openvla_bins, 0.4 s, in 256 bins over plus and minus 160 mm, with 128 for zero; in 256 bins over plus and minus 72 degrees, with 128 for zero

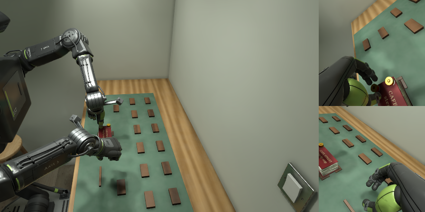R -202 188 876, -26 64 73, 81 -27 53, 26, tips 15 26 124, 24 67 125, 6 68 125, -10 40 66, -21 39 59. L -283 86 1115, -6 84 53, 28 52 -80, 22, tips 15 -28 125, 24 -65 125, 6 -65 125, -10 -40 66, -21 -39 59. Base. Camera 1587, 6 -84 -53

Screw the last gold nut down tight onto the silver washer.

128 128 128 128 128 128 71 128 128 128 128 128 128 128 128 128 128 128 128 128 128 128 128 128 128 128 128 128 29 128 123 128 128 132 128 128 132 128 128 128 128 128 128 128 128 128 128
